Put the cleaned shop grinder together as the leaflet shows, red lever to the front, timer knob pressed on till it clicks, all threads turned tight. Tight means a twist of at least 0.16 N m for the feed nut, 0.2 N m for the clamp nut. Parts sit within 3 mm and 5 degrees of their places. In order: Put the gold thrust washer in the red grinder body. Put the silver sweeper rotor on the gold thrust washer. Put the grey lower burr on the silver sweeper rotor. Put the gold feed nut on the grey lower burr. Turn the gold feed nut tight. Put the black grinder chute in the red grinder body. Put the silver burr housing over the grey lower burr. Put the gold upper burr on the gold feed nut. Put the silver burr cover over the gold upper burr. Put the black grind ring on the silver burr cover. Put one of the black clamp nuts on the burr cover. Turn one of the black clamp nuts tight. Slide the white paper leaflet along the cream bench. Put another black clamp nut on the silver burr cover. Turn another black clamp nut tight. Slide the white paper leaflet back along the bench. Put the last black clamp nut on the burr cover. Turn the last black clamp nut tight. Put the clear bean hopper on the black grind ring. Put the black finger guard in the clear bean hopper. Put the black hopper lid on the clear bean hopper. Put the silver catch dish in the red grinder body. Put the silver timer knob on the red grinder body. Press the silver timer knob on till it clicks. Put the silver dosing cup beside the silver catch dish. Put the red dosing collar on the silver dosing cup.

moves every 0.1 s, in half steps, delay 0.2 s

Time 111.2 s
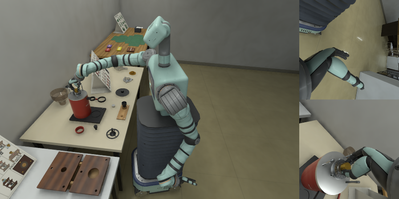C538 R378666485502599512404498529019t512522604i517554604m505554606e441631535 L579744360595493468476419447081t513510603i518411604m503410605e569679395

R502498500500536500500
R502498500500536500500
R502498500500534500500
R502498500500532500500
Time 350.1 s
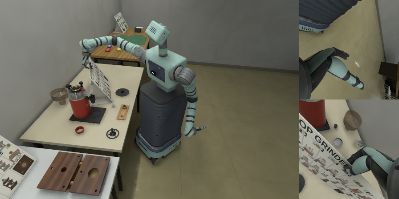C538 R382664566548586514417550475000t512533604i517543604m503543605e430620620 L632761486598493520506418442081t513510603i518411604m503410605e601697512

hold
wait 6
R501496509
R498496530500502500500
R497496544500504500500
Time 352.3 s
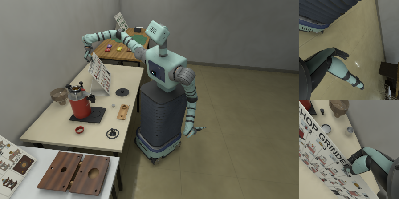C538 R377664600549587511416550480000t512533604i517544604m503543605e442607628 L632761486598493520506418442081t513510603i518411604m503410605e601697512

R497496544500502500500
R500496532
R501496513
hold
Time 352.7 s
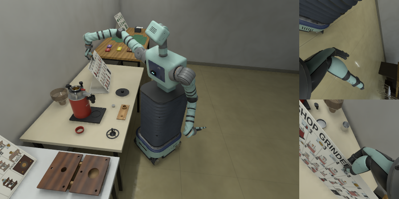C538 R375664609549586510416550481000t513533604i517544604m503543605e443606629 L632761486598493520506418442081t513510603i518411604m503410605e601697512

R503496499
hold
Rt500509497i500495498m500496498
Rt500501500i500500501m500500501
Rt500499500i500501500m500501500
Rt500499500i500502500m500502500
Rt500498499i500502499m500502499
Rt500498500i500503500m500503500
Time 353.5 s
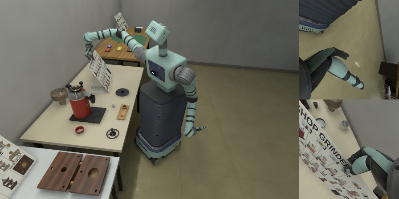C538 R375664610549586511416550481001t512531605i517545605m503544606e443606629 L632761486598493520506418442081t513510603i518411604m503410605e601697512

Rt500491500i500509501m500511500
Rt500487500i500514501m500514500
Rt500490500m500513500
Rt500494500i501507500
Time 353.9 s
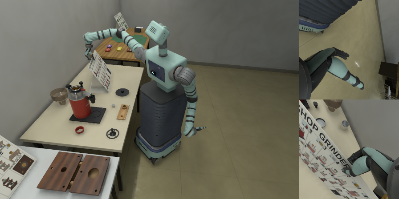C538 R375664610549586511416550481017t512524605i517553605m503553606e443606629 L632761486598493520506418442081t513510603i518411604m503410605e601697512

hold
hold
hold
hold
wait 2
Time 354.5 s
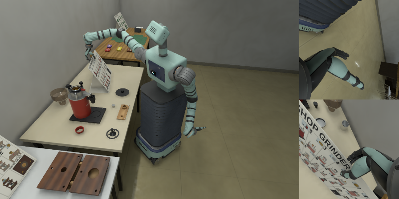C538 R375664610549586511416550481030t512518605i518560605m503561606e443606629 L632761486598493520506418442081t513510603i518411604m503410605e601697512

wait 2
R496484498
R484464496
R476452494
R475450492
R483462493
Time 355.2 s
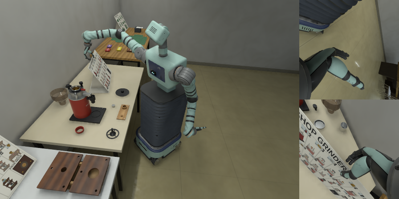C538 R372658609549587511416550481030t512518605i518560605m503561606e440609628 L632761486598493520506418442081t513510603i518411604m503410605e601697512

R496480498
hold
hold
hold
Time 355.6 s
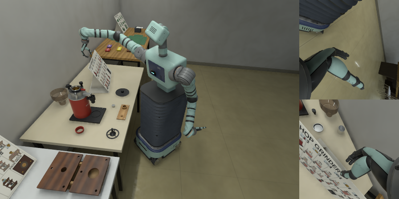C538 R369653608549587511416550481030t512518605i518560605m503561606e438612626 L632761486598493520506418442081t513510603i518411604m503410605e601697512

hold
R498492490499498502500t500498500i500502500m500502500
R494486482500496504500t500497500i500503500m500503500
R494486482500494506500i500503500
R495488485
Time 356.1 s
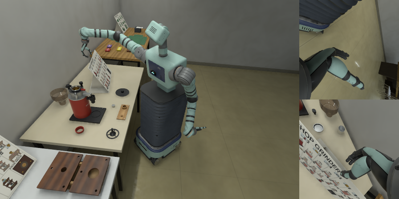C538 R368653607548587511415549480032t512517605i518561605m503562606e437613625 L632761486598493520506418442081t513510603i518411604m503410605e601697512

R499490491499498502500
hold
R503496499499500502500
hold
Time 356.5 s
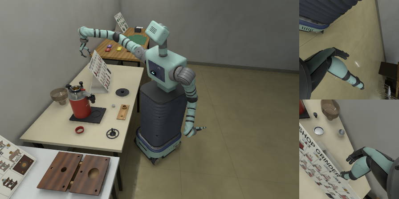C538 R367651604546588512415547478036t512515605i518564605m503564606e436613625 L632761486598493520506418442081t513510603i518411604m503410605e601697512

hold
hold
hold
B502502500
B507507500
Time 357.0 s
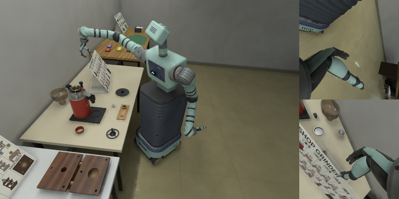C538 R367651604545588512414547477036t512515605i518564605m503564606e436613625 L632761486598493520506418442081t513510603i518411604m503410605e601697512

B514514500
B521521500
B528528501
B534534501
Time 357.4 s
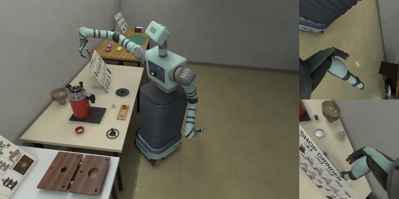C538 R366651597545589511414546477036t512515605i518564605m503564606e435613617 L631761479598493520506418443081t513510603i518411604m503410605e600697504

B538539500
R501498498 B542542501
B545545501
B546546501
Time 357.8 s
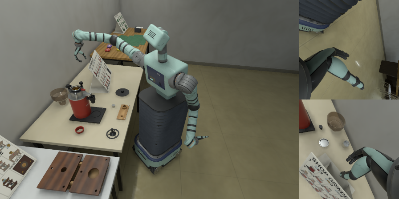C538 R363651572545589512414546477036t512515605i518564605m503564606e432613593 L629761455598493520507418442081t513510603i518411604m503410605e598697480

B546546501
B545545501
B543543500
B539540500
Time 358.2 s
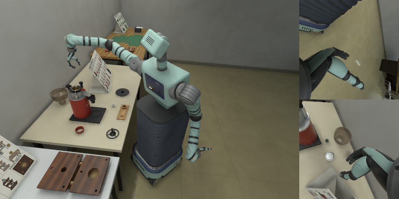C538 R360651543545588512415547477036t512515605i518564605m503564606e429613564 L625761426598493521507419442081t513510603i518411604m503410605e594697452

B534535501
B529529501
B523523500
B515515500
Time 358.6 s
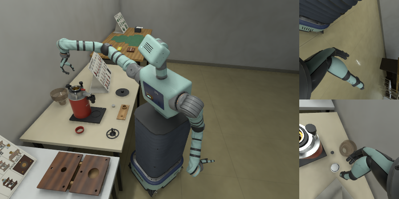C538 R357651520545588512415547477036t512515605i518564605m503564606e427613542 L623761404598493521507419442081t513510603i518411604m503410605e592697430

B508508500
hold
hold
hold
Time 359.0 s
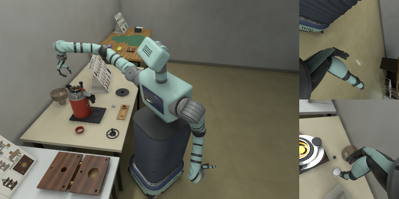C538 R357651514545588512415547477036t512515605i518564605m503564606e426613535 L623761398598493521507419442081t513510603i518411604m503410605e592696424

hold
hold
hold
hold
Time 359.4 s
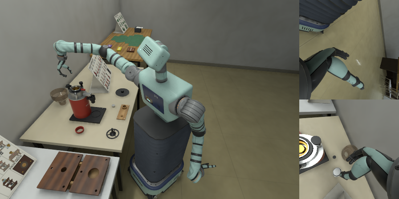C538 R356651514545588512415547477036t512515605i518564605m503564606e426613535 L622761398598493521507419442081t513510603i518411604m503410605e591697424

hold
R492494503497494507500
R482498506496486514500
R492530508494480519500
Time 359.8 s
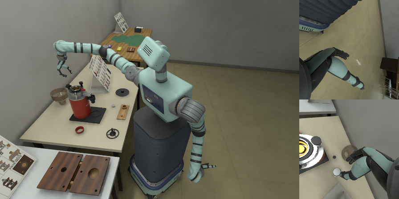C538 R355651515543590512414544475036t512515605i518564605m503564606e426613535 L623761398598493521507418442081t513510603i518411604m503410605e591697424

R510568507490478524500
R522588505489476526500
R523594503490476524500
R519598497488478523500
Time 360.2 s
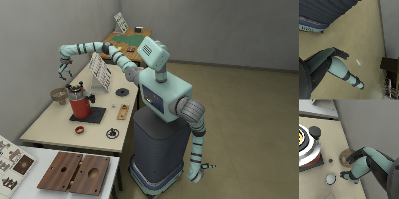C538 R355665516526596512414529458036t512515605i518564605m503564606e433605539 L623761398598493521507418443081t513510603i518411604m503410605e591697424

R513602490487480521500
R504602484488482519500
R497598477489482517500
R486592472489484515500
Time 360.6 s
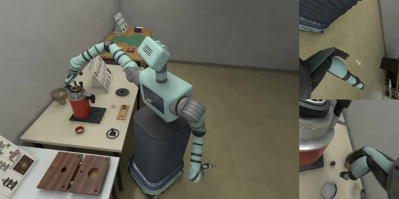C538 R357688514509599506419511443036t512515605i518564605m503564606e433607540 L622761398598493521507418442081t513510603i518411604m503410605e591697424

R478586471490486513500
R484572480
R495552491498498504500
R502526496
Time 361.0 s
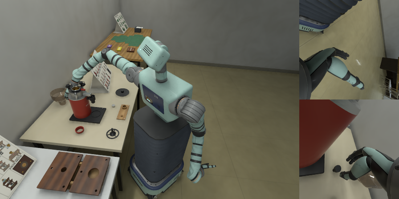C538 R352708509501600500425501434036t512515605i518564605m503564606e427623540 L622761398598493521507418442081t513510603i518411604m503410605e591697424

hold
hold
hold
hold
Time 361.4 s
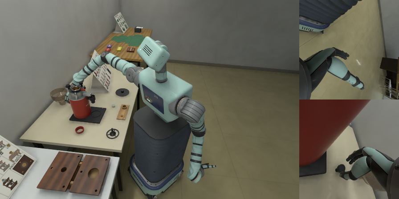C538 R352711508500600500425500434036t512515605i518564605m503564606e426626540 L623761398598493521507418442081t513510603i518411604m503410605e591697424

hold
R503510499
R501524498e499532502
R501528498e499536502
R502524501e501532503
R502512501e501522503
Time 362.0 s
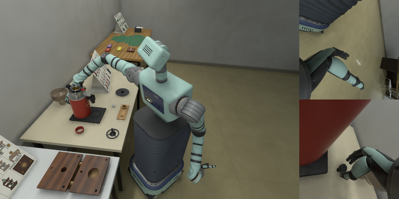C538 R352715508500600500425500434036t512515605i518564605m503564606e426631540 L623761398598493521507419442081t513510603i518411604m503410605e591697424

R502502501e500508500
Re500502500
hold
hold
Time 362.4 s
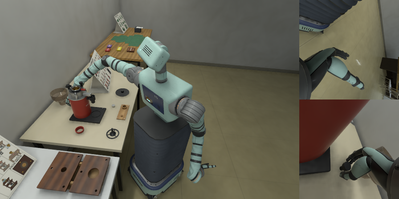C538 R352718508500600500425500434036t512515605i518564605m503564606e426633540 L622761398598493521507418442081t513510603i518411604m503410605e591697424

Rt500504500i500497500m500496500
Rt500506500i500495500m500494500
Ri500495500
Rt500505500i500495500m500494500
Rt500505500i500495500m500494500
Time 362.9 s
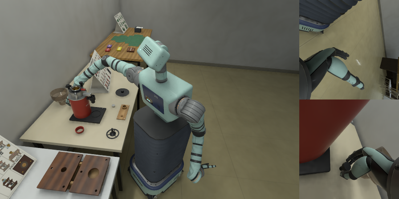C538 R352718508500600500425500434029t512519605i518560605m503560606e426634540 L622761398598493521507418442081t513510603i518411604m503410605e591697424

Ri500495500m500494500
Rt501500500i500499500m500498500
Rt501507498i500496499m500498498
Rt501513496i499493498m501496498
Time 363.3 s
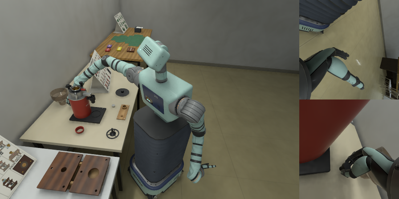C538 R352718508500600500425500434021t512521605i518556606m503555606e426634540 L623761398598493521507418442081t513510603i518411604m503410605e591697424

Rt501518495i499490497m501495498
Rt501516495
Rt501516495i500489496m500493497
R503490499
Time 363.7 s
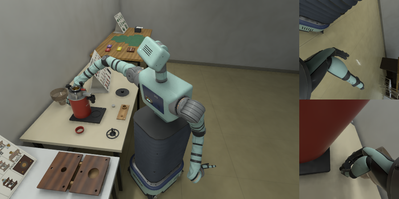C538 R352718508500600500425500434019t513523604i517556605m504555606e426634540 L622761398598493521507418442081t513510603i518411604m503410605e591697424

R504468500i500489497
R507444505500496500500e513470514
R517422516498488499500e526456522 Le501500498
R530410526500482500500e530440521
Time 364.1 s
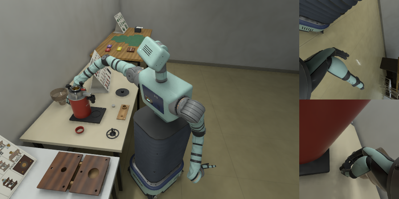C538 R352714508500600500425500434019t513523604i518555605m503554605e428629542 L622761398598493521507418442081t513510603i518411604m503410605e591696424

R529424519500482500500e522442509
R521446511498486499500e517462505
R518456508498488499500e519480510
R520456509500488500500e525492519
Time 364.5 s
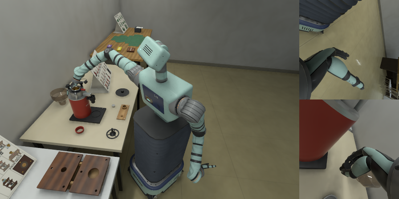C538 R357698512499600500434500425019t512523604i519555605m503554605e433618544 L623761398598493521507418442081t513510603i518411604m503410605e592697424

R525442506500488500500e535510535
R533418505498484499500e548524546
R539400501498480499500e547528542
R539398490500480500500e535530530
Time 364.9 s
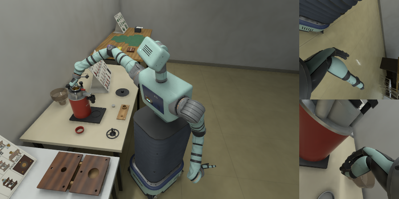C538 R362687514500600500441500419019t512523604i519555605m503554605e441619552 L622761398598493521507419442081t513510603i518411604m503410605e592697424

R535402478501480498500e517526516
R533404462501480498500e505504504
R531410448500482500500e496482494
R528414438498482499500e488476488
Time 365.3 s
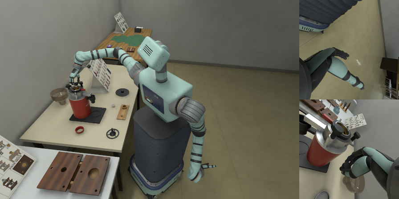C538 R370665511499600500454500411019t512523604i519555605m503554605e447623556 L623761398598493521507418443081t513510603i518411604m503410605e592696424

R528420429499482497500
R526426422499484497500
R525440415500486500500
R524452408500486500500
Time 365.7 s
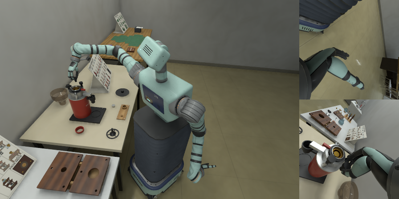C538 R376648497500600500466500406019t512523604i519555605m503554605e443617553 L623761398598493521507418442081t513510603i518411604m503410605e592696424

R523480410498486499500
R518522421498488499500
R515550443498490499500
R509554473t502516495m501494498
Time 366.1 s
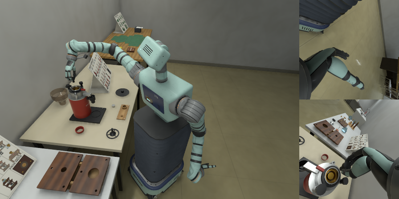C538 R380642478500600500476500403019t512523604i519555605m503554605e437612546 L623761398598493521507418442081t513510603i518411604m503410605e592696424

R505540493499498502500
R504518500
hold
hold
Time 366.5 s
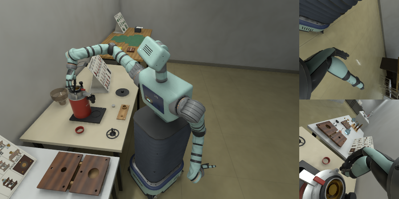C538 R382652472500600500480500402019t512523604i519555605m504555605e436612546 L622761398598493521507418442081t513510603i518411604m503410605e592696424

hold
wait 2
R503494499
hold
hold
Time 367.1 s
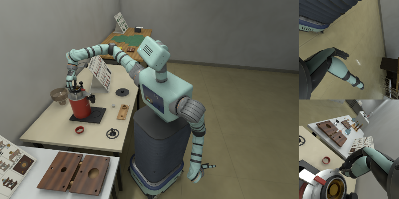C538 R382652472500600500480500402019t512523604i519555605m504555605e436612546 L622761398598493521507418442081t513510603i518411604m503410605e592696424

hold
R501496503494500498500
R500496506492500494500
Rt503516495i498489496m500494498
hold
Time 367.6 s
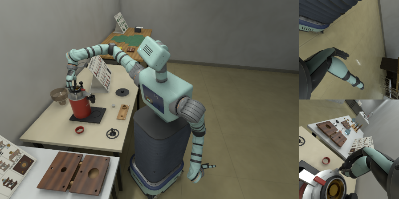C538 R381652473501600497480498402019t512523604i519555605m504555605e437612546 L623761398598493521507418442081t513510603i518411604m503410605e592696424

hold
R505504498
R505512498501500503500
R504518500
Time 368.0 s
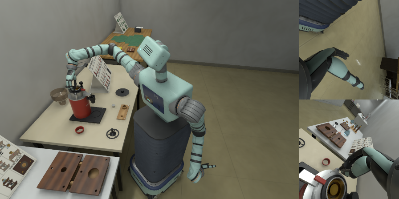C538 R381652473502600496480497402019t514523604i517555605m504554605e437613546 L622761398598493521507418442081t513510603i518411604m503410605e592696424

R504520502
hold
R503500499
hold
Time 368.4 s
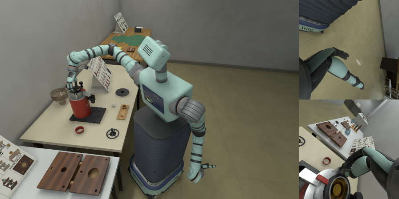C538 R382657473501600497480497402019t514523604i517555605m504554605e437613547 L622761398598493521507418442081t513510603i518411604m503410605e592696424

hold
Rt500516495
hold
R504496502501524498500
R504496502502568496500
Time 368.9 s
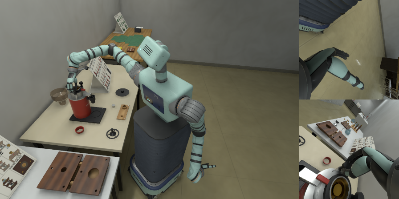C538 R381657473501600497480497402019t514524604i517556605m503555605e437613546 L622761398598493521507418442081t513510603i518411604m503410605e592696424

R504496502502596496500
R504496502501604498500e512506512
R504496502501606498500
R504496500501606498500
